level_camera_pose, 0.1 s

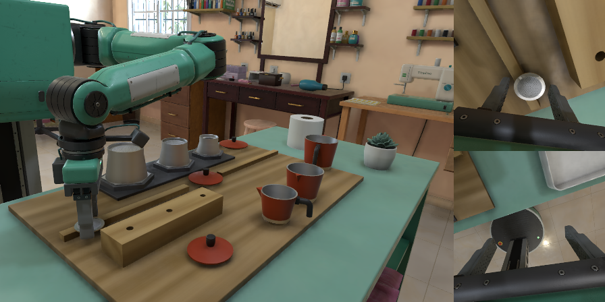R -521 70 497, 0 100 0, -74 0 -67, 110. L -221 301 496, 0 100 0, 28 0 -96, 62. Base. Camera 337, 2 31 95, 100 -6 0
R370518374500600500426500433110 L445575374500600500528500404062 B500500500

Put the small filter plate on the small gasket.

R370518374500600499426500433110 L445575374501600500528500404045
